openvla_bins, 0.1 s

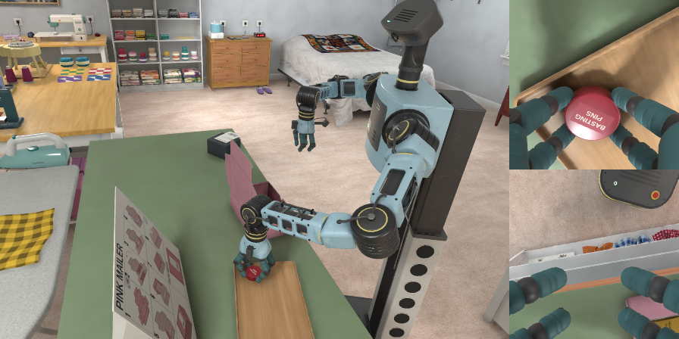R 189 -78 1431, -4 87 49, 13 49 -86, 37, tips 18 -27 111, 19 27 111, -19 26 111, -19 -26 111. L -2 298 1053, -3 87 49, 92 22 -33, 29, tips 19 21 131, 19 -24 131, -19 -23 131, -19 20 131. Base. Camera 1655, 4 -87 -49

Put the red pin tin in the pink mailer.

128 128 128 128 128 128 85 128 128 128 128 128 128 128 128 128 128 128 128 129 124 126 128 128 128 31 128 128 128 128 128 128 128 128 128 128 128 128 128 128 128
